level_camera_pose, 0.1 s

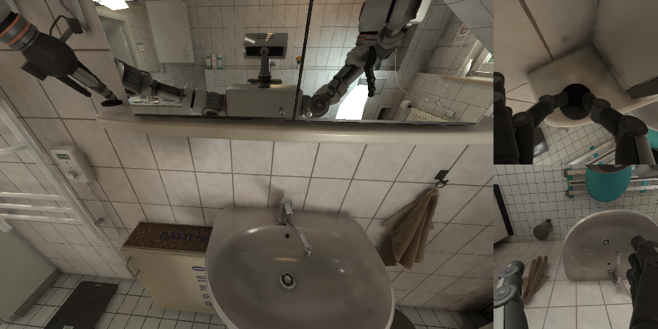R 342 128 81, 0 100 0, -100 0 7, 126, tips 0 -75 145, 23 74 147, 0 74 147, -23 74 147. L -374 94 491, 30 77 56, 82 10 -57, 15, tips 0 17 145, 23 -89 140, 0 -16 146, -23 -88 140. Base. Head 4 33. Camera 1451, 0 54 84, 100 0 0
R586532270500600500400500507126t500500500i500500500m500500500r500500500 L407523373530577556582510443015t500500500i500500500m500500500r500500500 B500500500 E500500

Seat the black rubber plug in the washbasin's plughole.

L407524373530577556582510443001t500488495i500502501m500519492r500506503
